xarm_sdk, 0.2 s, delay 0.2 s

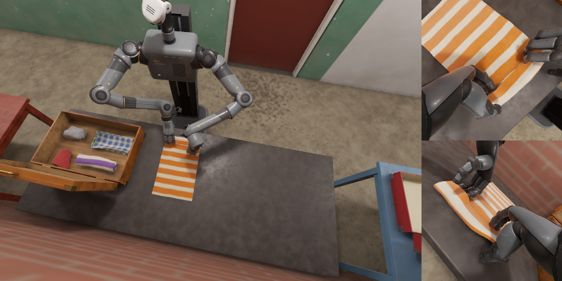R 408 5 783, 12 3 -99, 98 18 13, 60, tips 17 8 123, 27 85 124, 6 85 124, -16 85 121. L 454 147 804, -69 4 -72, -69 27 68, 38, tips 17 -19 123, 26 -74 124, 6 -73 124, -15 -74 121. Base. Camera 928 271 1999, -39 -1 -92, -8 100 3
right.set_servo_cartesian([408.2, 5.5, 783.3, 172.7, -0.4, 100.4])
right.set_gripper_position(535)
right.move_thumb(16.9, 7.9, 123.2)
right.move_index(27.0, 84.7, 124.4)
right.move_middle(5.6, 85.0, 124.3)
right.move_ring(-16.0, 85.1, 120.7)
left.set_servo_cartesian([454.0, 147.5, 804.1, 136.7, -9.0, -102.9])
left.set_gripper_position(333)
left.move_thumb(16.9, -19.4, 123.5)
left.move_index(26.0, -73.7, 124.5)
left.move_middle(5.6, -73.4, 124.3)
left.move_ring(-15.0, -73.5, 121.1)
base.move(0.0, 0.0, 0.0)

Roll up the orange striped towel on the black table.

right.move_thumb(16.9, 8.2, 123.2)
right.move_index(26.8, 84.5, 124.4)
right.move_ring(-15.5, 85.1, 120.5)
left.set_servo_cartesian([457.6, 147.0, 814.6, 138.8, -8.6, -103.2])
left.set_gripper_position(327)
left.move_thumb(17.0, -20.0, 123.5)
left.move_index(25.6, -73.4, 124.4)
left.move_middle(5.6, -73.1, 124.0)
left.move_ring(-14.9, -73.6, 121.2)
